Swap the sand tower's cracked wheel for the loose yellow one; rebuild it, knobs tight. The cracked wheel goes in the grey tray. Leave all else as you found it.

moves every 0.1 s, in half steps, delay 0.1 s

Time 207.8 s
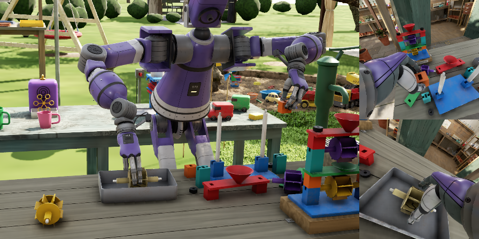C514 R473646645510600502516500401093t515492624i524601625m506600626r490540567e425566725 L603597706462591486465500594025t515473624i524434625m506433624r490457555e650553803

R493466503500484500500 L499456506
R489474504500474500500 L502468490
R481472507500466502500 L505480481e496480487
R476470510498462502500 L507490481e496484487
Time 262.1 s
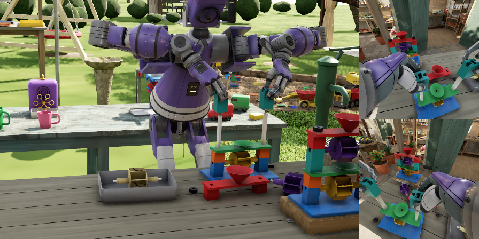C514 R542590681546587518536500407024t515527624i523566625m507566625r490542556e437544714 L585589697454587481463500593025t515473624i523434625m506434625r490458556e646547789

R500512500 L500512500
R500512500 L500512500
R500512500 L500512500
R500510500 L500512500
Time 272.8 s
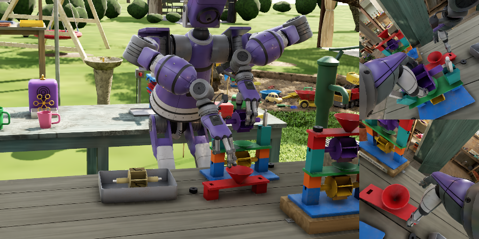C514 R543628637509600504538500407096t515487623i524606624m506606625r490540566e471555699 L564612689493600497462500593055t517488624i523414625m506421624r490457556e618537750

L498510502
Lt501480497i499512500
hold
hold
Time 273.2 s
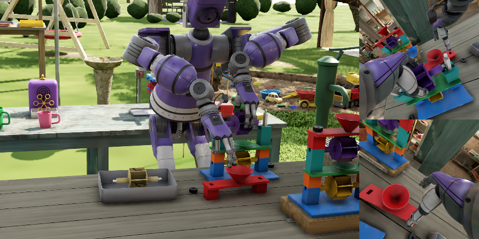C514 R543628637509600504538500407096t515487623i524606624m506606625r490540566e471555699 L564613689493600497461500592055t517488624i523414625m506421624r490457556e618537750

hold
L500502500
L502504500500502498500
L504506501
L504506501500504498500t500480498i499513500
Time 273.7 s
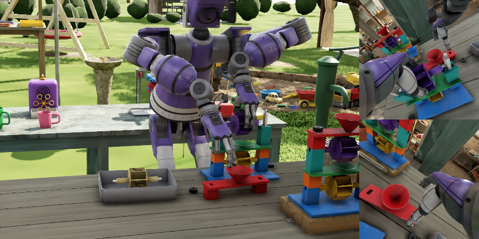C514 R543628637509600504538500407096t515487623i524606624m506606625r490540566e471555699 L564614689494600497462500592055t517488624i523414625m506421624r490457556e618538750

L504506503
L504506503500504500500
L504508501500504500500
L504508501
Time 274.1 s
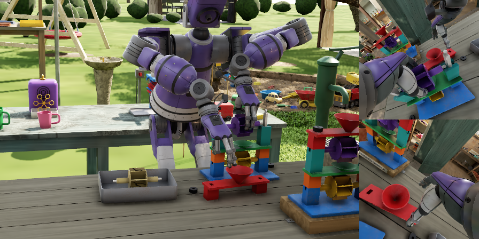C514 R543628637509600504538500407096t515487623i524606624m506606625r490540566e471555699 L564616690494600498464500593055t515488624i523414625m506421624r490457556e619539750

L502510500
L500510500
L500510500
hold
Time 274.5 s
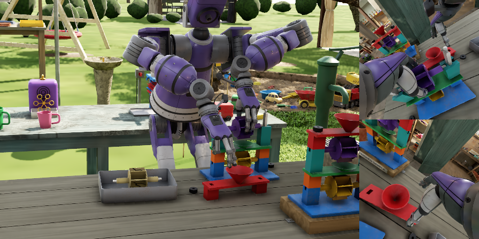C514 R543628637509600504538500407096t515487623i524606624m506606625r490540566e471555699 L565618690494600498465500594055t515487624i523414625m506421624r490457556e619540750

hold
R500500500
L500500500499498504500
L500498502499498506500
L500496502499498506500
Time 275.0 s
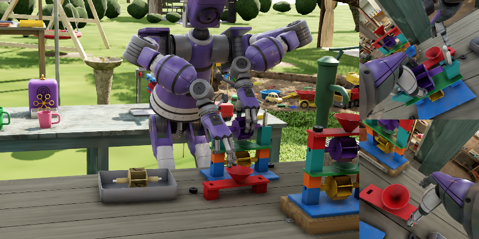C514 R542628637509600504538500407096t515487623i524606624m506606625r490540566e471555699 L565618690493600497464500593055t515487624i523414625m506421624r490457556e620540750

L500494500497500506500e505492507
L500492500e505492507
L500488500
L500488502500498502500
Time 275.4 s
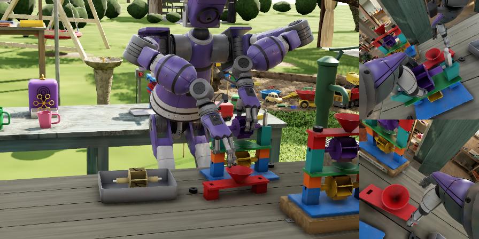C514 R542628637509600504538500407096t515487623i524606624m506606625r490540566e471555699 L565617690490599496464500593055t515487624i523414625m506421624r490457556e621539751

L500490500
L500496500500500500500
hold
Lt503480497
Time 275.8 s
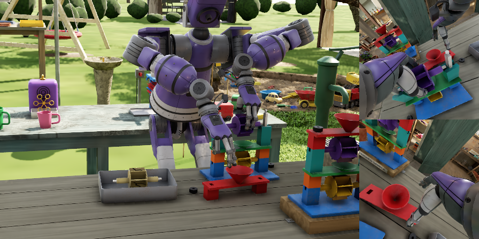C514 R543628637509600504538500407096t515487623i524606624m506606625r490540566e471555699 L565615690490599496463500593055t515487624i523414625m506421624r490457556e621539752

hold
hold
hold
L498504498500498500500
L498506498
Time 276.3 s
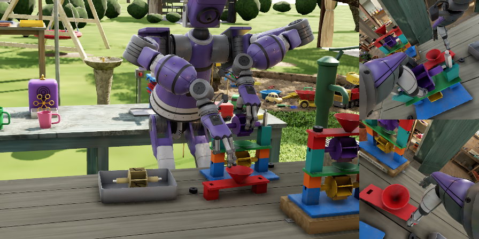C514 R542628637509600504538500407096t515487623i524606624m506606625r490540566e471555699 L565615690490599496463500593055t516487624i523414625m506421624r490457556e621539751

L500510500500498502500
L502510500
L500512500
L500508500
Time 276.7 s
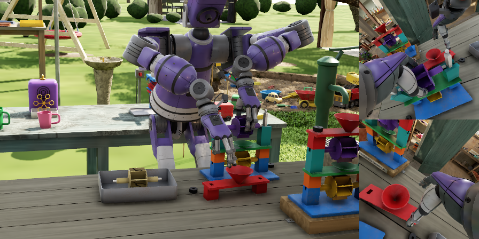C514 R543628637509600504538500407096t515487623i524606624m506606625r490540566e471555699 L565617690489599496462500593055t516487624i523414625m506421624r490457556e621541751

hold
hold
hold
L500504502500500498500
L502510502501502496500t501485498i499510500m500503500
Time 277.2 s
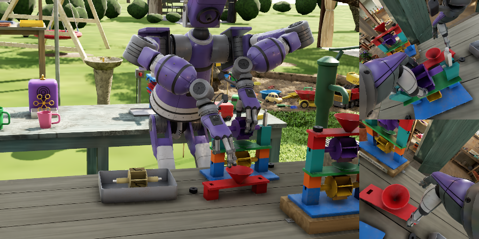C514 R543628637509600504538500407096t515487623i524606624m506606625r490540566e471555699 L565618690489599496462500593055t516487624i523414625m506421624r490457556e621541751

Lt500495500i500504500m500501500
Lt500501500i500499500m500499500
Lt500501500i500499500m500499500
Lt500502500i500499500m500498500
Lt500502500i500498500m500498500
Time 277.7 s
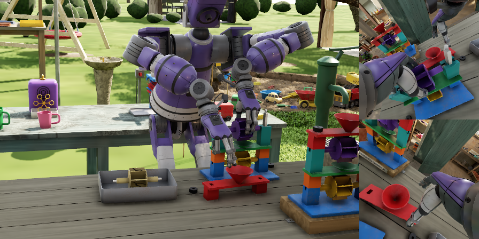C514 R542628637509600504538500407096t515487623i524606624m506606625r490540566e471555699 L565619690491599496463500593059t516490624i523411625m506420624r490457556e620541750

Lt500506500i500495500m500493500r500501502
Lt499513500i500489500m500487501r500501505
Lt499516500i500487500m500483501r500501505
Li500492500r500501506
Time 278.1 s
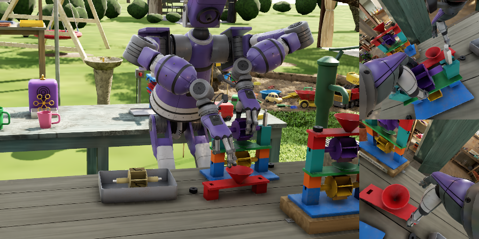C514 R543628637509600504538500407096t515487623i524606624m506606625r490540566e471555699 L565619690491599496463500593079t515499624i524402625m506409625r490458559e620541750

Lt500505500i500499500r500501505
Li500503500m500498500r500501504
Li500502500
Lr500500502
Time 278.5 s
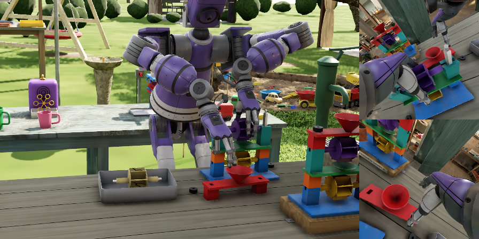C514 R543628637509600504538500407096t515487623i524606624m506606625r490540566e471555699 L565619690491599496463500593093t515508624i524399625m506400625r490460565e620541750

R502500500 L500498500r500500501
R511500506 L500488500
R525498510 L502474500t500499500i500503500m500502500
R544502517e533494497 L504452503t500493500i500509500m500507500e503466517
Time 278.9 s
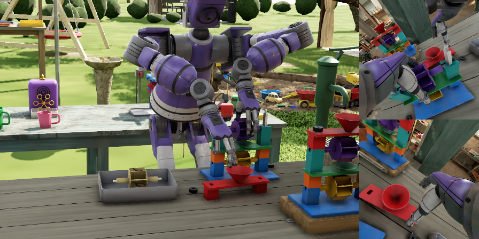C514 R544628638509600504538500407096t515487623i524606624m506606625r490540566e473555699 L565618690491599496463500593093t515507624i524400625m506400625r490460566e621540751

R557510521e545498497 L508434503t500489500i500512500m500512500e503456523
R553518521 L521432507500500498500t500489500i500512500m500512500
R538522516 L536444514502500498500t500490500i500512500m500512500
R521520507 L559466521502500498500t500489500i500512500m500512500
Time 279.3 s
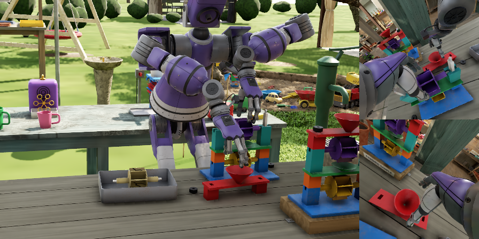C514 R554631642509600504538500408096t515487623i524606624m506606625r490540566e481556699 L568605691491600496463500593067t515496625i523414625m506413625r490460566e624532758

R512516504 L579486526503500496500t500490500i500505500m500510500
L590516532t500491500i500505500m500505500
L592538535501498494500t500499500e561546562
R500500500 L579560539503498494500t500493499i500507499m500505499r500500498
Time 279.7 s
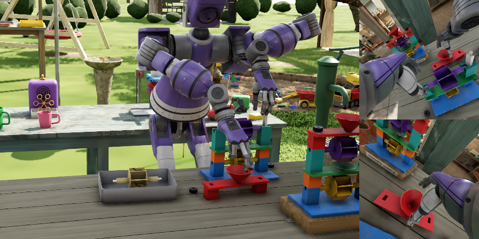C514 R556633642509600504538500407096t515487623i524606624m506606625r490540566e482558699 L584604697493600497463500593046t515484625i523423625m506423626r490460566e636537771

L567574541503498494500t500498500i500501500m500501500r499500500
L546588546503500494500t500493499i500502500m500503499r500500499
L527594547501500494500t500501500i500498500m500498500r500500501e521548520
L511598544e515558508
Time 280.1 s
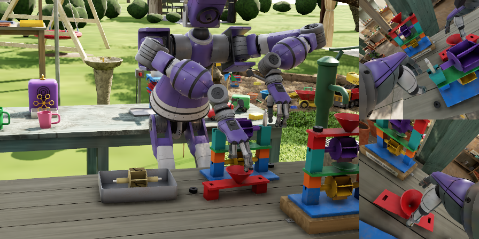C514 R556633642509600504538500407096t515487623i524606624m506606625r490540566e482557699 L596620706497600499462500593038t515479624i523427625m506426625r490460565e642548778

Re502500500 L501602543i500498500e512570502
L494594536502498498500e505566495
L494580527e500550490
L496560515500500498500e497542491
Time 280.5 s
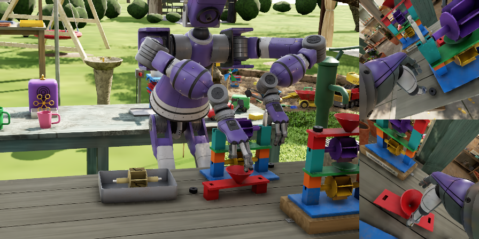C514 R556633642509600504538500407096t515487623i524606624m506606625r490540566e482557699 L597640714499600500462500592042t515482624i524425625m506424625r490460566e644560777

L496544510e498544500
L497526504e500530502
L500520502e498518500
Le498506498
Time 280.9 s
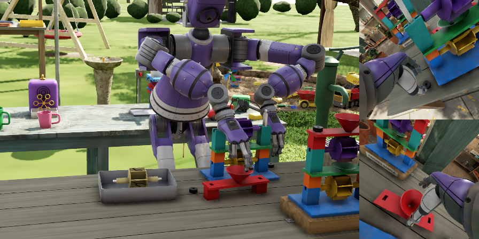C514 R556633642509600504538500407096t515487623i524606624m506606625r490540566e482557699 L596648716499600500462500592042t515482624i524425625m506424625r490460566e643567777

hold
L500500500
hold
hold
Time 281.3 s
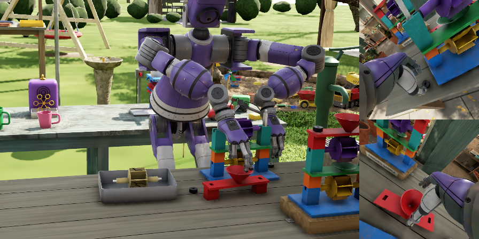C514 R556633642509600504538500407096t515487623i524606624m506606625r490540566e482557699 L596649716499600500462500592042t515482624i524425625m506424625r490460566e643567777

R502510500
R504522501
R504528501
R502526498t500503501i500493501m500497500
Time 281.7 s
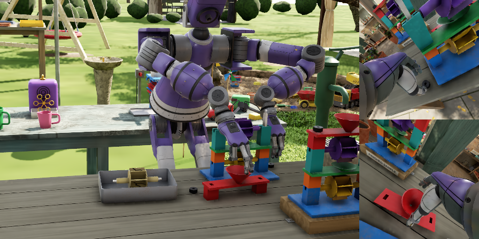C514 R557637643509600504538500408096t515487623i524606624m506606625r490540566e483560699 L596649716499600500462500592042t515482624i524425625m506424625r490460566e643567777

R500520498t500505501i500491501m500494500
R500516500i500492501
Rt499505500i500494500m500494500
Rt499506500i500494500m500494500
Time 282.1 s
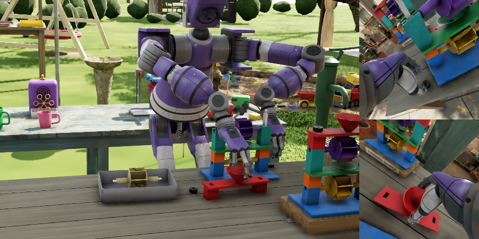C514 R557640642509600504538500408090t515493624i524596625m506600625r490540566e484562699 L596649716499600500462500592042t515482624i524425625m506424625r490460566e643567777

Rt500507500i500499500m500494500
Rt500507500m500495500
Rt500501500m500495500
Rm500499500
Rt500511501i499494501m500496500r500500499
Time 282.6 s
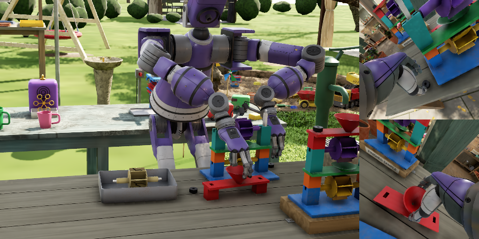C514 R557640642509600504538500408082t515497624i524596625m506593625r490540566e484562699 L596649716499600500462500592042t515482624i524425625m506424625r490460566e643567777

Rt501522501i499490501m500493500r500500497
Rt501527500i499487501m500489500
Rr500500497
Ri499486501r500500497
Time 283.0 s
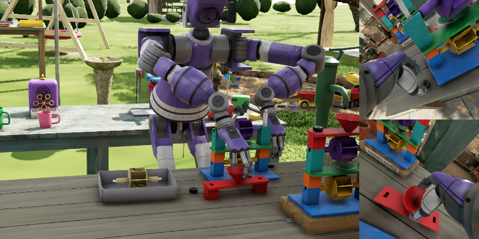C514 R557640642509600504538500408078t515501624i524595625m506593625r490540563e484562699 L596649716499600500462500592042t515482624i524425625m506424625r490460566e643567777

hold
Rr500500497
hold
Rr500501497
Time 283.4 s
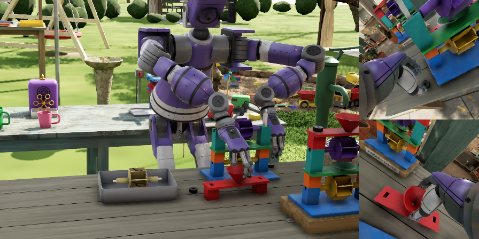C514 R557640642509600504538500407078t515501624i524595625m506592625r490540559e484562699 L596649716499600500462500592042t515482624i524425625m506424625r490460566e643567777

hold
hold
R500486500r500501499
R502468502e498478500
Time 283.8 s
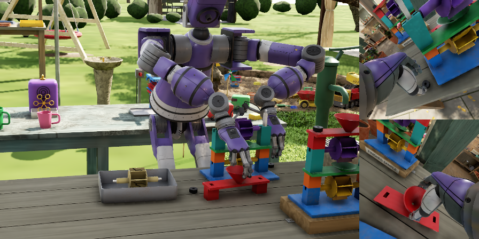C514 R557639642509600504538500408078t515501624i524595625m506592625r490542557e484562699 L596649716499600500462500592042t515482624i524425625m506424625r490460566e643567777

R501444506e490458502
R502424514m500490499r500501499
R503408523
R507396531
